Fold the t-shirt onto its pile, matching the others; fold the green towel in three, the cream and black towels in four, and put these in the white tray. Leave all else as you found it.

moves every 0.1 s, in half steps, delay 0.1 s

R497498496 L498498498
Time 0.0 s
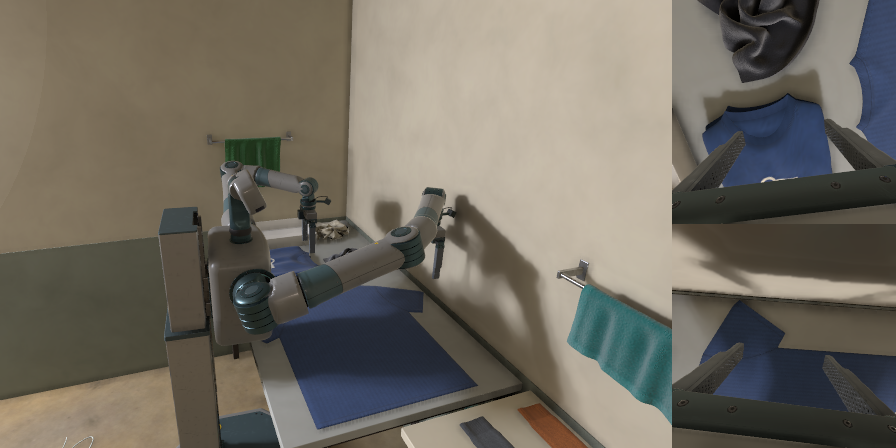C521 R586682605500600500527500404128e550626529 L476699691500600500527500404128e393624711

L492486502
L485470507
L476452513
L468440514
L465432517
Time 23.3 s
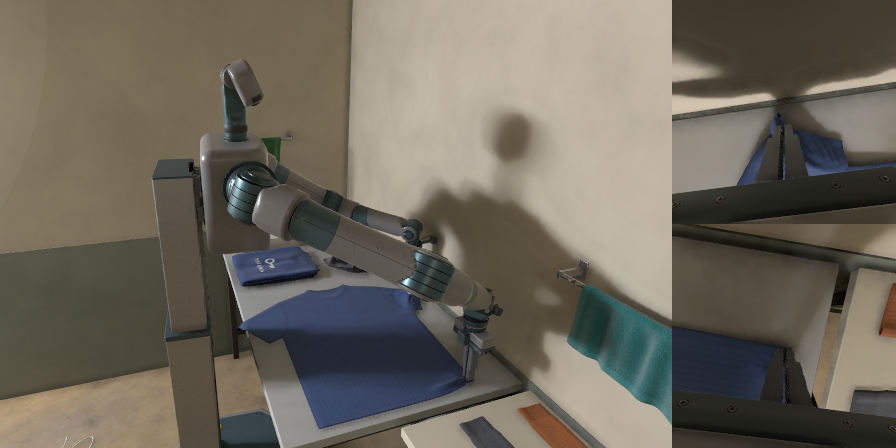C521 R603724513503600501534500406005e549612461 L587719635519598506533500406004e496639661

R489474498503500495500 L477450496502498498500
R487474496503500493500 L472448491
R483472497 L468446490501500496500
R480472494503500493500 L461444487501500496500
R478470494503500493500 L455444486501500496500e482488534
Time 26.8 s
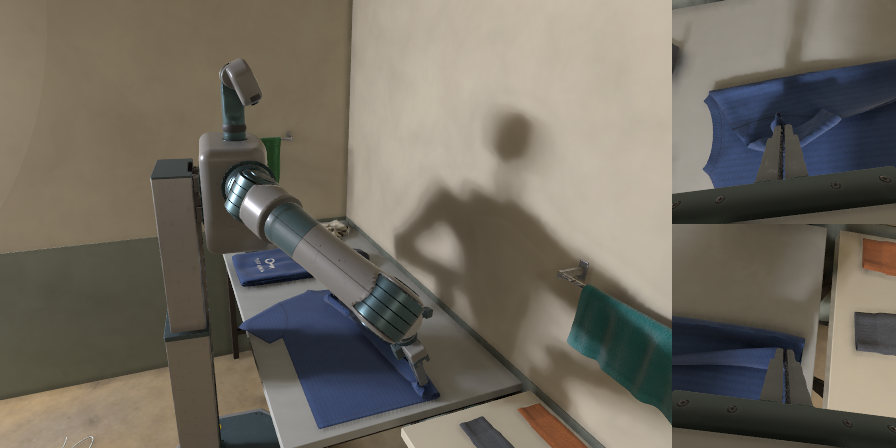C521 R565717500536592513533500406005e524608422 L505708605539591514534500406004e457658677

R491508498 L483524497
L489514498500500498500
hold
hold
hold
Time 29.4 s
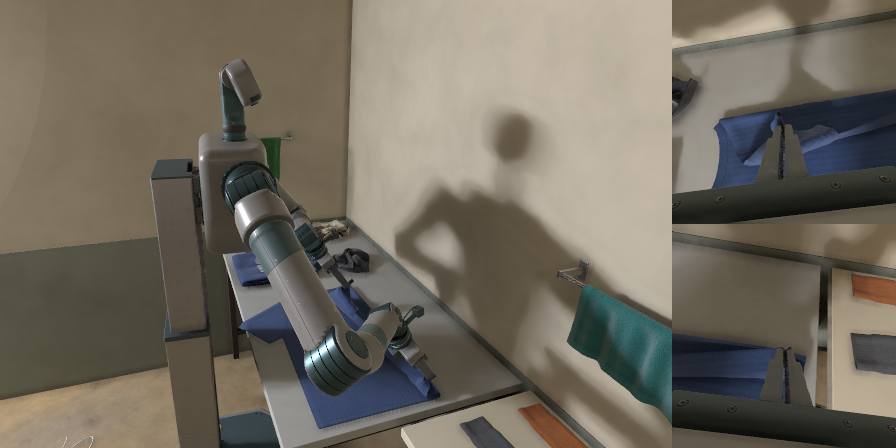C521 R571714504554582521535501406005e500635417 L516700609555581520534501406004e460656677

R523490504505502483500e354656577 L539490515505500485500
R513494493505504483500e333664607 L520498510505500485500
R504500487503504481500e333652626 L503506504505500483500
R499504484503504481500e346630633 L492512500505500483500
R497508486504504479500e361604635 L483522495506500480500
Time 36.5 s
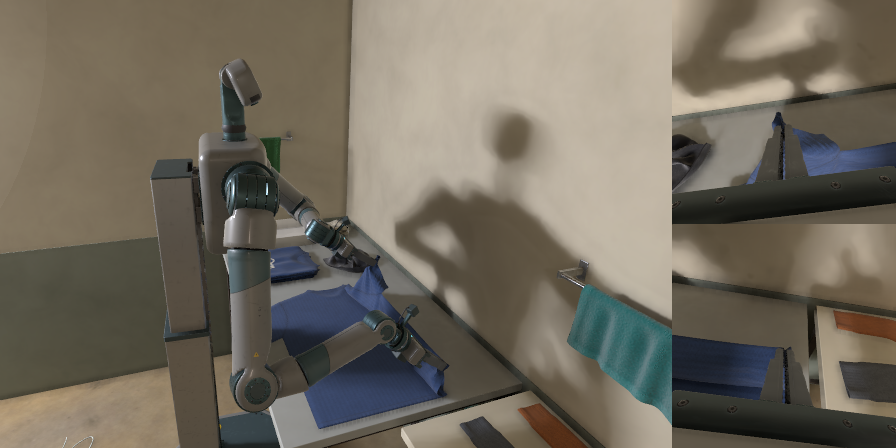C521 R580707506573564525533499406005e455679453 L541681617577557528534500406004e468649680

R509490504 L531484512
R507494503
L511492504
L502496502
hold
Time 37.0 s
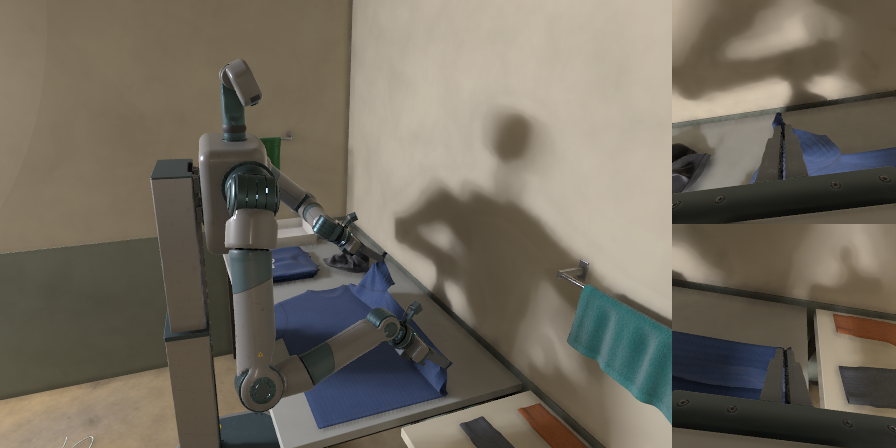C521 R582706506573564525533499406005e458679453 L547678619577557528534500406004e470646682

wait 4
R500496498
hold
hold
R498498498
hold
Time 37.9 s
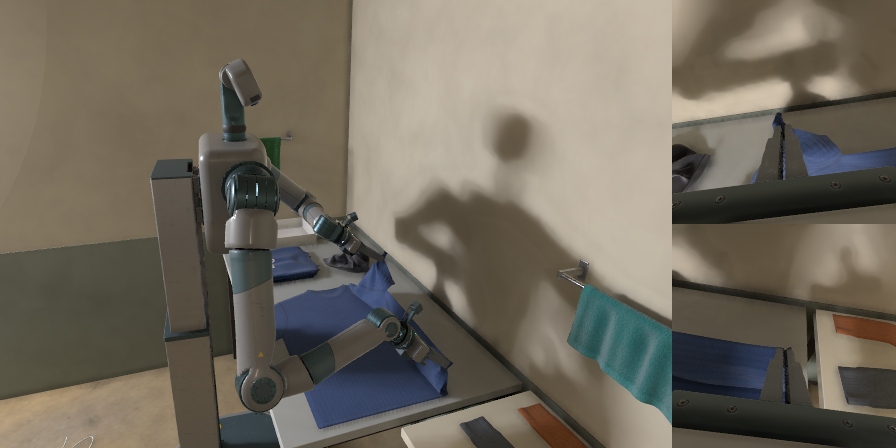C521 R582706506573564525533499406005e458679453 L547678619577557528534500406004e470646682

hold
hold
R498498500
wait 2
R496490499502500498500e500494490 L489498496
R491480498503500495500e494490479 L480500494502500498500
R487474496504500491500 L471502489
R485474495504498489500 L465504488501500496500
R485478495506498489500 L461506487501498496500
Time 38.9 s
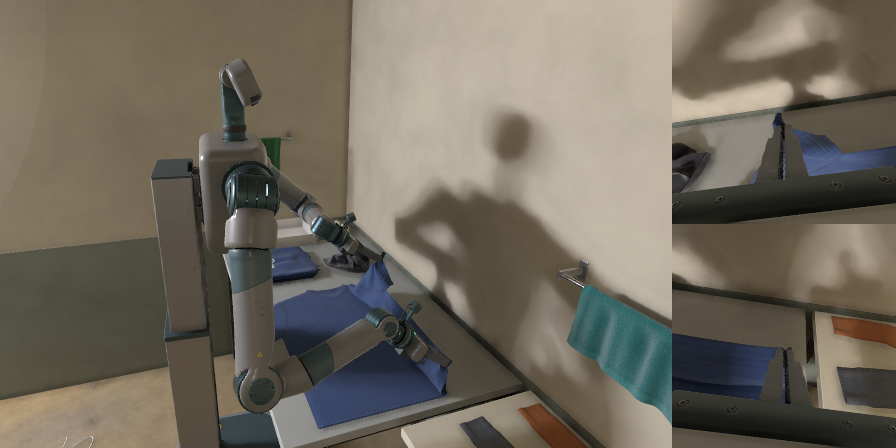C521 R581703506574562526533500406005e456678450 L544678618578556528533500406004e469647681

R485484495506498489500e467500498 L459508487501498494500
R482494493506500489500e459504508 L454514484503500493500
R478500494504500489500e454506515 L450518483503500493500
R477508494504500489500e450504516 L446522482503500493500
R476512492504500489500 L444526482503500493500
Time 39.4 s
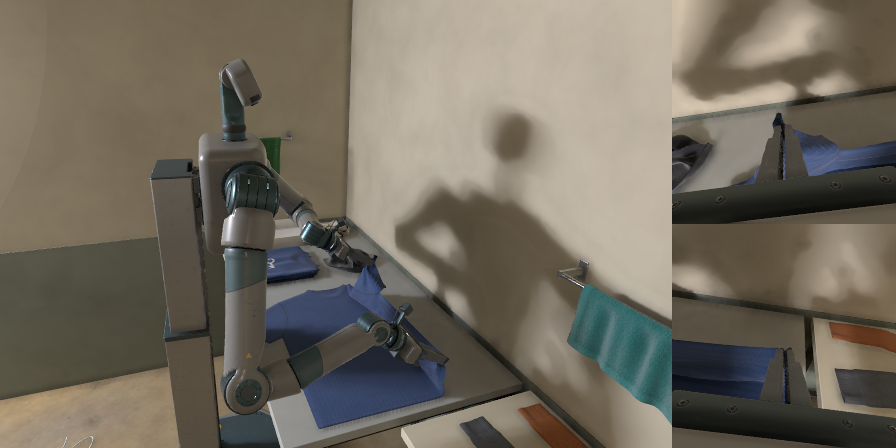C521 R578702504578555529534501406005e448678450 L536681615580553528534500406004e465653678

R478518492504500489500 L446532484503500493500
R480518492 L450536483
R482520491503500493500 L454540484501500496500e446544482
R482518493 L459540486501500496500e433548480
R485520495501500496500 L463540487e427548479
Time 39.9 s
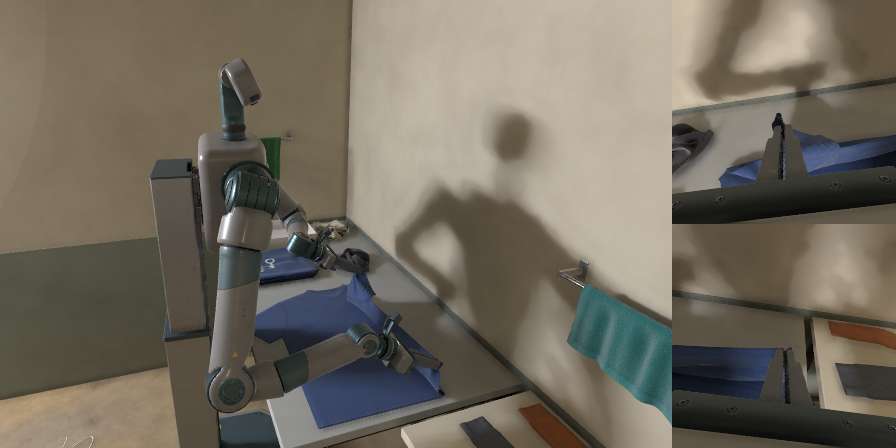C521 R574705503581550530534501406005e441678451 L527687612582550529534500406004e459658676

R487518496 L468538490501500496500
R489518496502500498500 L472538491
R491516496 L477536494502500498500
R491514498 L480534494502500498500
R493512497502500498500 L483528495
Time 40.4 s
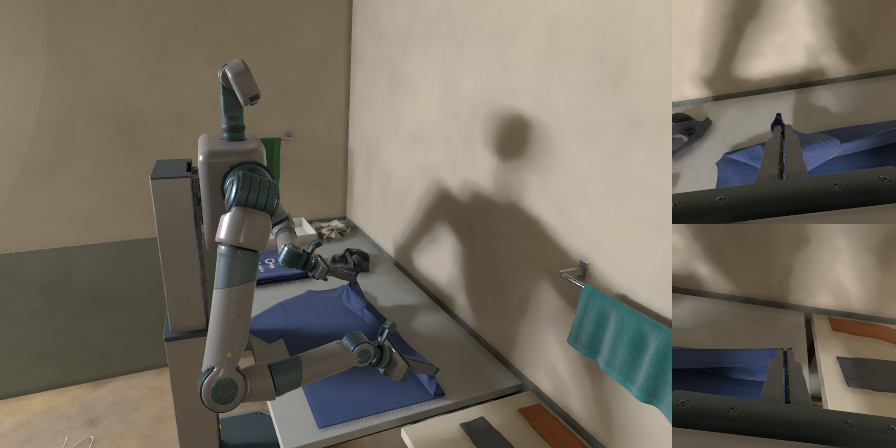C521 R572709502582548531534501406005e437677450 L520696610583548530534500406004e446666673

L487520496
hold
hold
hold
hold
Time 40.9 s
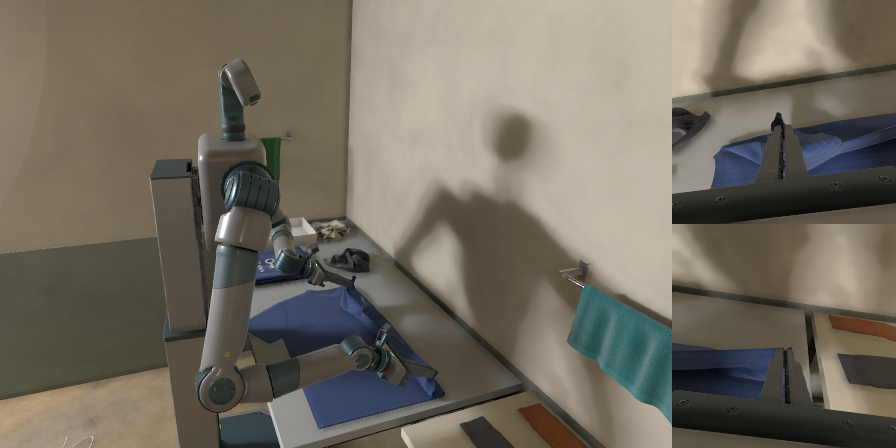C521 R571711502583547531534501406005e437677450 L518699609583547530534500406004e445667672

hold
R498498500
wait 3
R496500501502500502500 L491502498
R492500500502502502500 L485504495
R487502498505504503500 L476508492
R485504499505506503500 L471510489e469514490
R484506499507508503500 L465516488e455520486
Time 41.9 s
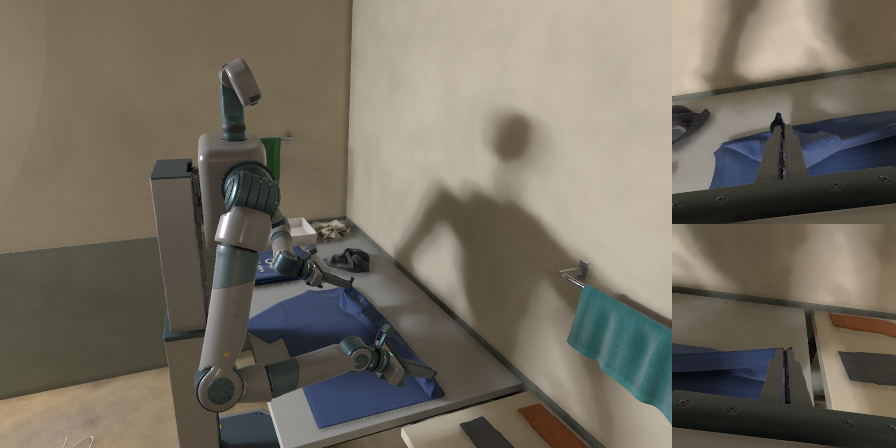C521 R570711502582548531533503406005e436677451 L516700608583547530534500406004e443667671

R481508497507508505500 L463520487e452520485
R481508497507508505500 L461524487e461518487
R483510495 L461528487
R485510497505504503500 L461532487
R485510497 L465532488
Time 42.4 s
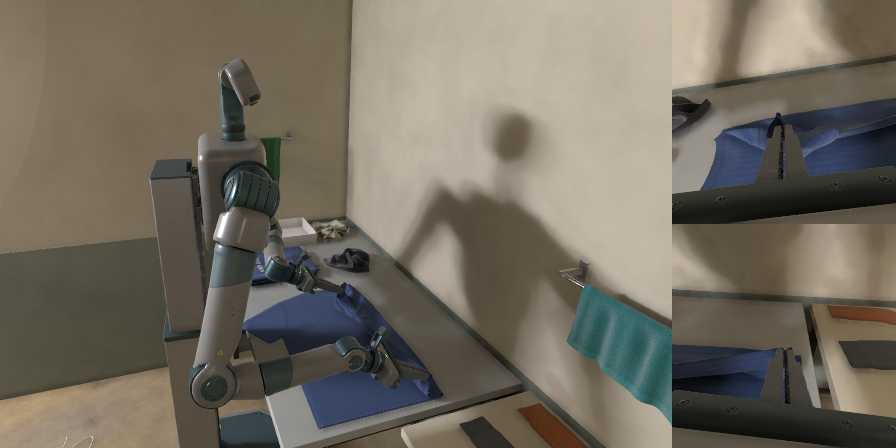C521 R567713501583549529528508404005e432678454 L509705606583547530534500406004e436671669

R487510496503502504500 L469532490
R487510496 L474530491
R489508496 L478528494
R491508498500502502500 L483524495
L487516496
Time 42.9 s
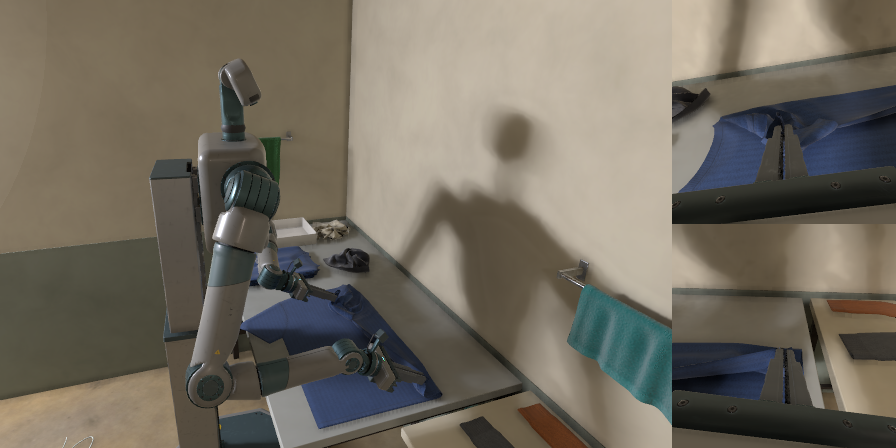C521 R565715500582550528527510404005e430677454 L504712604583547530534500406004e431673667

hold
hold
hold
L498498500
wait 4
R497498496502500500510 L496500499500500498510e504498501
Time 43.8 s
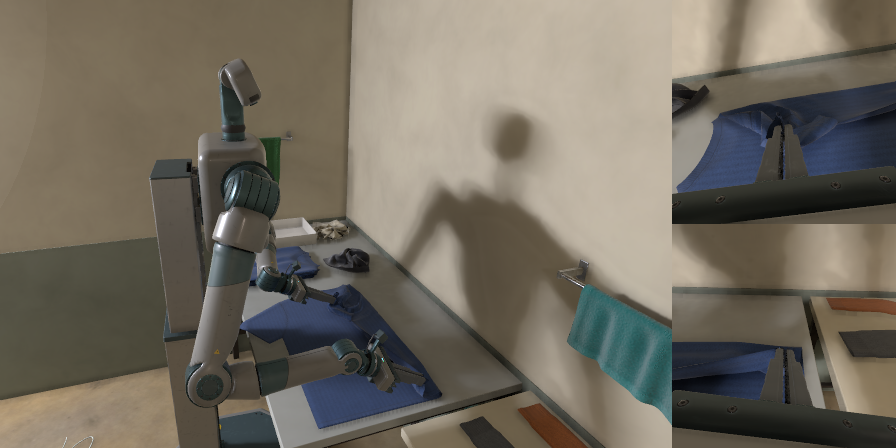C521 R565716500582550528526510404005e429678455 L503713604583547530534500406004e430673666

R495500495502500500512 L492502500500500498512
R491500494504498501500 L487504498500500500500
R488500492502498502507 L483502497500500500507
R482498491 L478500494498500502500
R476494490500500502509 L472498491498500502509
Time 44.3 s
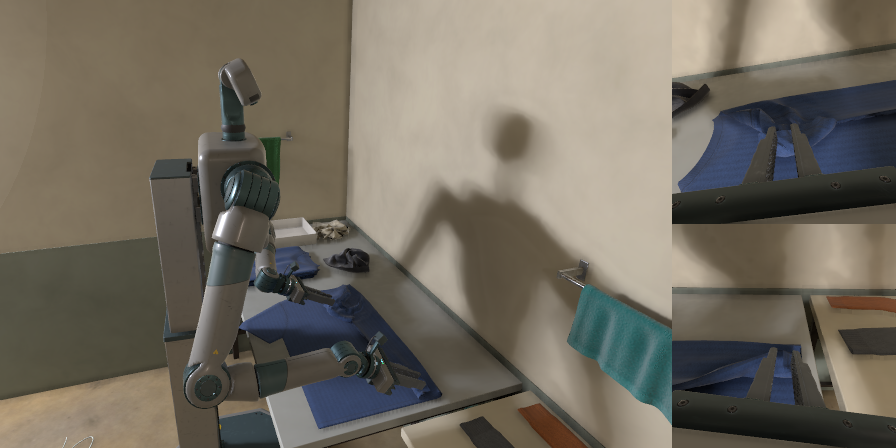C521 R564716499581550529527512404024e429676453 L501714603583547530534500406023e429673666

R469492490499500504500 L469496490499500504500
R466488490497500507504 L467494488499500506504e472508491
R468484490496500509500 L469490488497500507500e468508490
R468482490494498509504 L469486490498500509504e464508491
R472476491492498512500 L474480493497500507500e464506493
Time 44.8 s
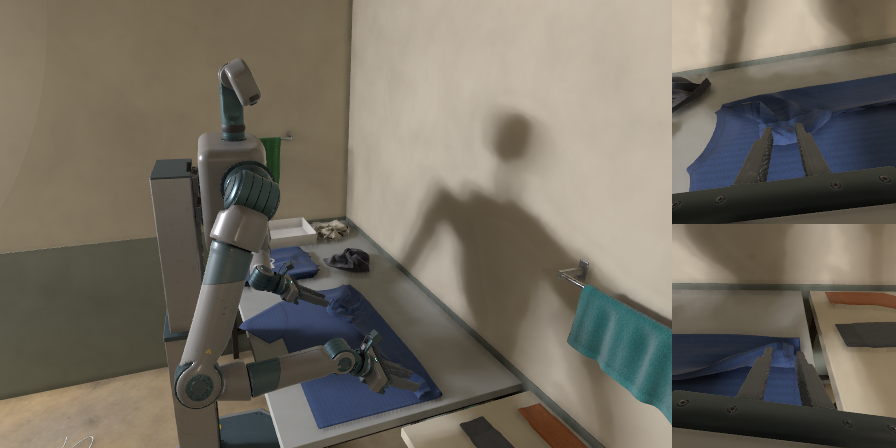C521 R558714497579554529527512404040e425674450 L495713601581551529534500406040e425674665

R474472491492496512500 L477478494498500509500e466506492
R478470492492496512500 L483474495497500507500e468504492
R482470493494496509504 L485476495497500507504e469504490
R487472496493498507500 L489476496e472504491
R491476498495498505500 L491480498499500504500e476504490
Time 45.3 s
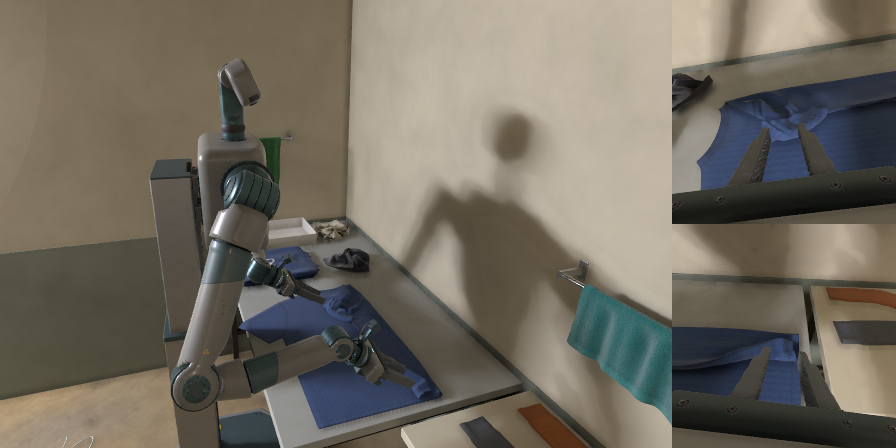C521 R554709496574561527528509404045e425672446 L492709600578556528534500406044e418676663

R493478497497500505500 L496482499e484504493
R496482499497500505500e513494483 L498486500
L498490500
R498494500
R498496500
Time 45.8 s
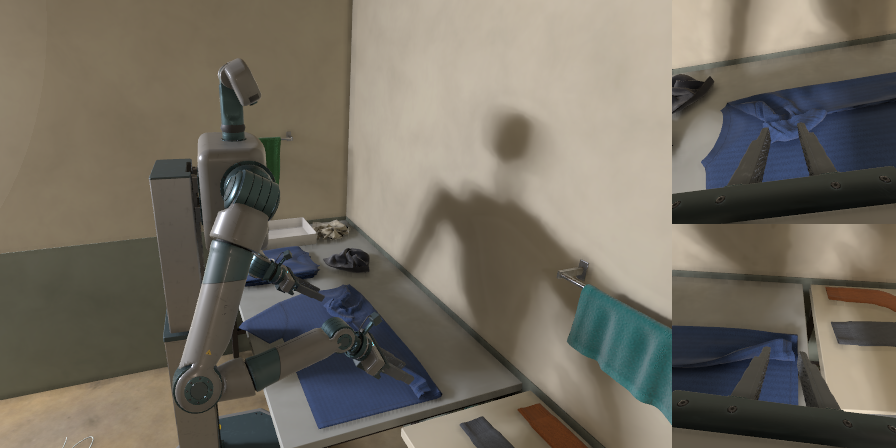C521 R553706495572564526528507404045e427671443 L491706600577557528534500406044e415676662

hold
hold
hold
R502496502503502504500 L503496504501504506500
R504494501503506507503 L507492505504510509503
R507492503506510509500 L512490508507512513500
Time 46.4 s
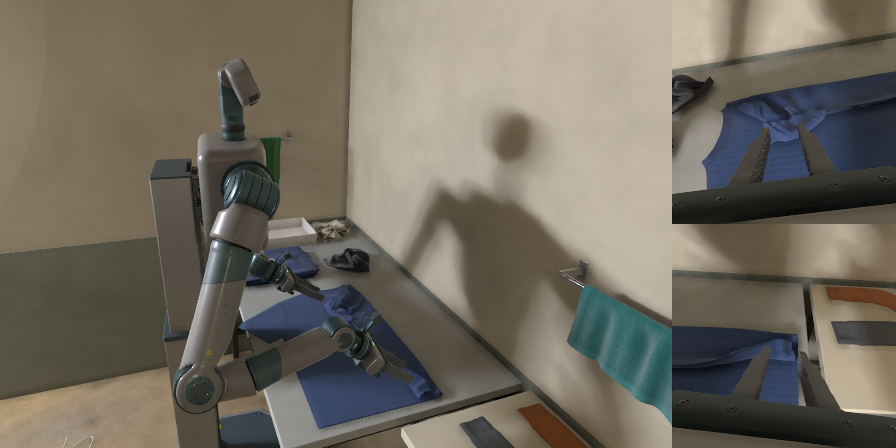C521 R553705495572565526527508404045e428671443 L491705600577558527533501405044e415676662

R507492503506512511500 L514490510509514515500
R509492502507514513500 L516490509511516514500
R509490502507514513503 L516488509511518514500
R509490502507516515500 L516488511511518516500
R509490502507516515500 L517486513511518516500
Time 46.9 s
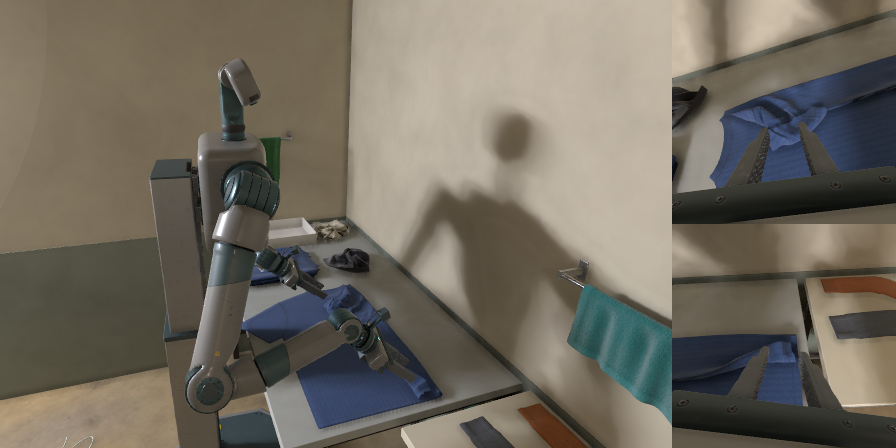C521 R555704496568569523518514403048e432674446 L494704601574564523522510403047e420674666

R511490502507516517500 L517486513512520518500
R511490502507518517500e552516515 L517486513512520520503
R511490502508518519500e556516516 L517486513512522522500
R511490502508520521503e557516520 L517486515515524524500
R511490504510520522500e558518528 L519486517515526524500
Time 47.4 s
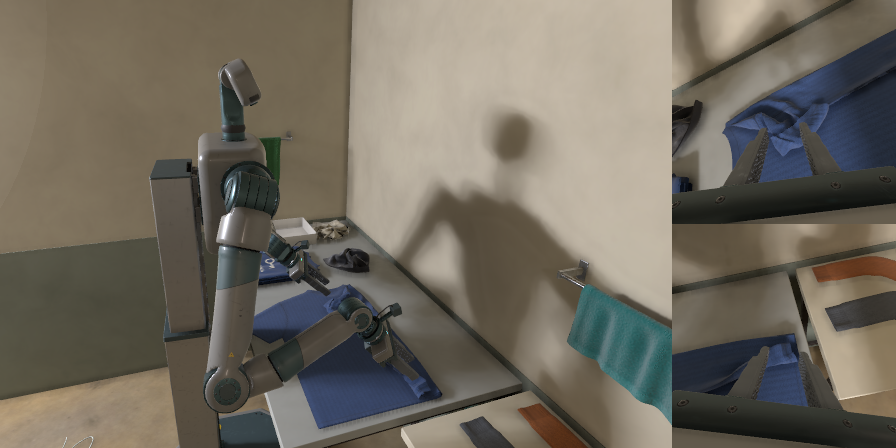C521 R557702496562576519504520402050e441678451 L498701604567572519506520402050e428671670

R509490504510522522500 L520488519517526525500
R509490504510524522500 L520488519517528525500
R509492504511524524503e567510522 L518488519517530527504e568464528
R509492504511526526500e572506517 L518490521518530529500
R509494504511526526500e574498504 L518492521518530529505
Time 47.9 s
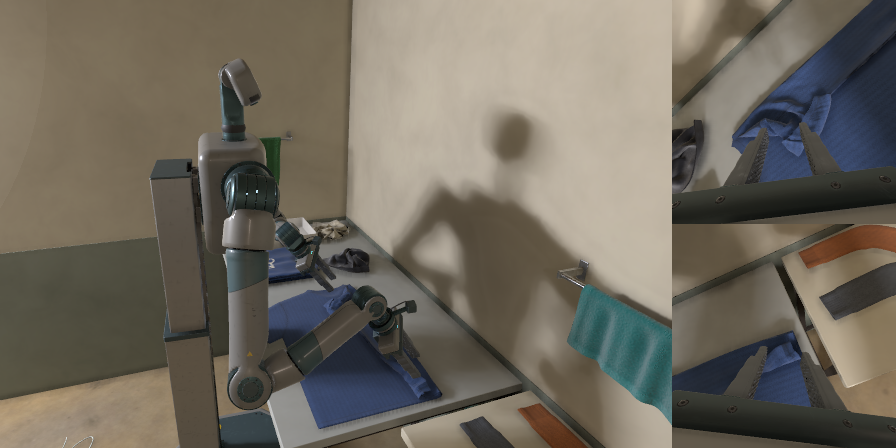C521 R559701497552584516485527405054e452681457 L502699608557581515483530406054e440665676

R509496502511528526500e575492496 L518494521518532531500
R509498502511528526500e573488486 L519498523518534529500
R508498500509530525500e570484485 L518498521515538528500
R508498500506532521503e566484485 L518500521511542524500
R506498501504534520500e563484488 L518500521506544523500
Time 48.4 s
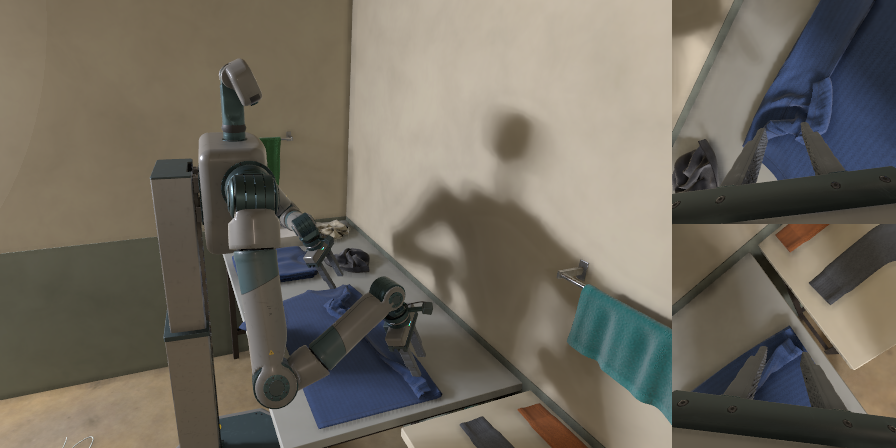C521 R562701498539591513462529412054e467679456 L507698612543589514455535418055e452656681

R506500499502534520500e561482490 L516502519504544522500
R506500499502534520500e561480490 L516500519502544522500
R506500499501532518500e559480491 L516500519502544522503
R506502497501532518500e557480489 L514502520504542520500
R506502497501530518500e555478489 L514502518504542520500
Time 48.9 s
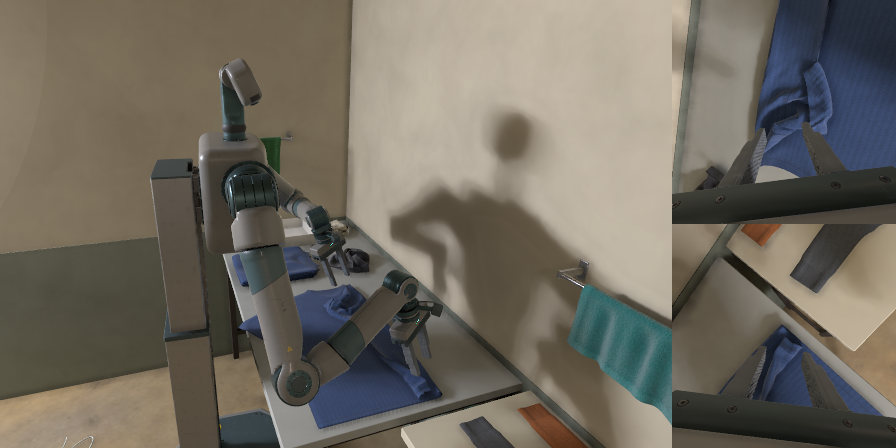C521 R563701498527596506437522426057e481675453 L511699617531595504425527440058e458643692

R506502497501530518500e553476490 L512502518504540520500
R502502498501528516500e549476489 L512502518503538518500
R502502498501528516500e544476487 L509504517503536518500
R502502498501526514500e542474486 L507504517501534516500
R502502498501526514500e540474484 L507504515503532516500
